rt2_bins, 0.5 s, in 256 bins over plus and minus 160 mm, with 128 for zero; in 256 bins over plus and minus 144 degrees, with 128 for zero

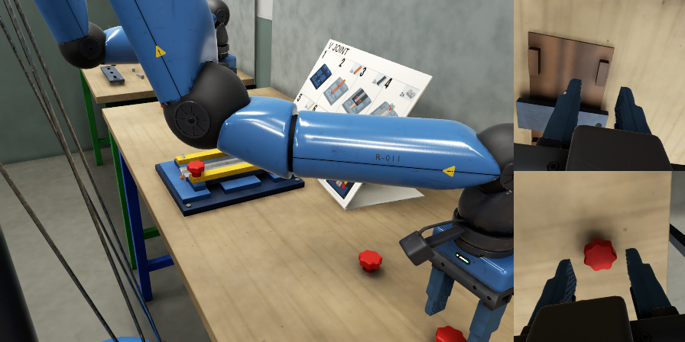R 368 -559 903, 0 0 -100, -16 -99 0, 52. L 491 215 961, 0 0 -100, -99 17 0, 37. Base. Camera -58 -713 1303, 53 72 -45, 81 -59 1

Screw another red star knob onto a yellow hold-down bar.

0 128 128 119 128 128 128 113 128 128 128 128 128 128 156 128 128 128
